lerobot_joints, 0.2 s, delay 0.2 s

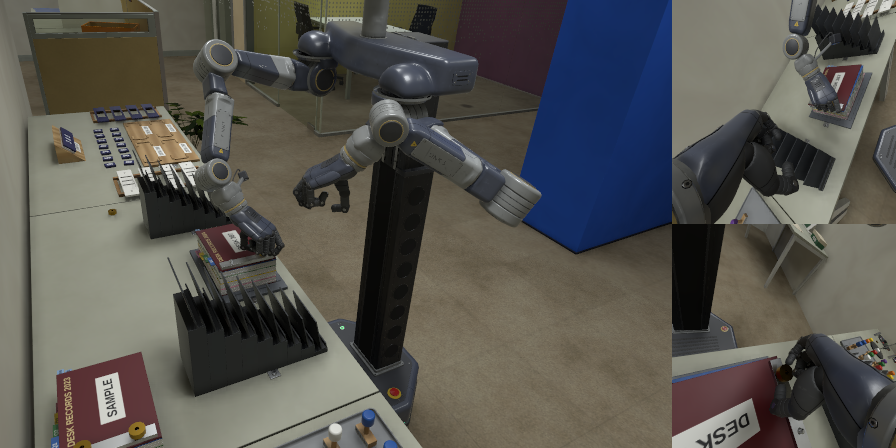R joints -7 97 -140 71 -10 46 73, 367 86 98, 0 0 -100, -70 72 0, 20, tips 17 22 106, 17 71 108, 6 44 74, -10 40 66, -21 39 59. L joints 105 75 -64 128 103 -83 -13, 314 294 317, 0 -1 -100, -81 59 0, 23, tips 17 -20 106, 17 -73 108, 6 -43 74, -10 -40 66, -21 -39 60. Torso joints 625. Base. Camera 745 1070 795, -45 -74 -49, -87 48 6
{"right_j1.pos": -7.2, "right_j2.pos": 96.9, "right_j3.pos": -139.5, "right_j4.pos": 71.3, "right_j5.pos": -9.7, "right_j6.pos": 46.5, "right_j7.pos": 73.1, "right_grip.pos": 21, "right_thumb_x.pos": 16.7, "right_thumb_y.pos": 22.5, "right_thumb_z.pos": 106.3, "right_index_x.pos": 16.9, "right_index_y.pos": 71.1, "right_index_z.pos": 107.7, "right_middle_x.pos": 6.1, "right_middle_y.pos": 43.7, "right_middle_z.pos": 74.3, "right_ring_x.pos": -10.0, "right_ring_y.pos": 40.0, "right_ring_z.pos": 66.0, "right_little_x.pos": -21.4, "right_little_y.pos": 38.5, "right_little_z.pos": 59.2, "left_j1.pos": 105.0, "left_j2.pos": 74.9, "left_j3.pos": -64.5, "left_j4.pos": 128.2, "left_j5.pos": 102.7, "left_j6.pos": -82.9, "left_j7.pos": -13.2, "left_grip.pos": 24, "left_thumb_x.pos": 16.6, "left_thumb_y.pos": -20.4, "left_thumb_z.pos": 106.5, "left_index_x.pos": 16.7, "left_index_y.pos": -73.1, "left_index_z.pos": 107.6, "left_middle_x.pos": 6.2, "left_middle_y.pos": -43.4, "left_middle_z.pos": 74.3, "left_ring_x.pos": -9.8, "left_ring_y.pos": -40.3, "left_ring_z.pos": 65.9, "left_little_x.pos": -21.0, "left_little_y.pos": -39.0, "left_little_z.pos": 59.8, "t1.pos": 625.3, "forward.pos": 0.0, "left.pos": 0.0, "turn_left.pos": 0.0}

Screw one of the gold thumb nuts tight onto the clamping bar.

{"right_j1.pos": -7.4, "right_j2.pos": 97.0, "right_j3.pos": -139.7, "right_j4.pos": 71.5, "right_j5.pos": -9.6, "right_j6.pos": 46.3, "right_j7.pos": 73.3, "right_grip.pos": 21, "right_thumb_x.pos": 17.0, "right_thumb_y.pos": 22.2, "right_thumb_z.pos": 106.6, "right_index_x.pos": 16.5, "right_index_y.pos": 71.8, "right_index_z.pos": 108.1, "right_middle_x.pos": 6.1, "right_middle_y.pos": 43.7, "right_middle_z.pos": 73.7, "right_ring_x.pos": -10.1, "right_ring_y.pos": 40.0, "right_ring_z.pos": 65.9, "right_little_x.pos": -20.9, "right_little_y.pos": 38.6, "right_little_z.pos": 59.0, "left_j1.pos": 105.0, "left_j2.pos": 74.9, "left_j3.pos": -64.5, "left_j4.pos": 128.3, "left_j5.pos": 102.7, "left_j6.pos": -82.9, "left_j7.pos": -13.2, "left_grip.pos": 24, "left_thumb_x.pos": 16.0, "left_thumb_y.pos": -20.8, "left_thumb_z.pos": 106.6, "left_index_x.pos": 16.8, "left_index_y.pos": -73.0, "left_index_z.pos": 107.8, "left_middle_x.pos": 6.3, "left_middle_y.pos": -43.8, "left_middle_z.pos": 73.6, "left_ring_x.pos": -9.9, "left_ring_y.pos": -39.9, "left_ring_z.pos": 65.7, "left_little_x.pos": -20.7, "left_little_y.pos": -39.0, "left_little_z.pos": 59.9, "t1.pos": 625.2, "forward.pos": -0.1, "left.pos": 0.0, "turn_left.pos": 0.0}
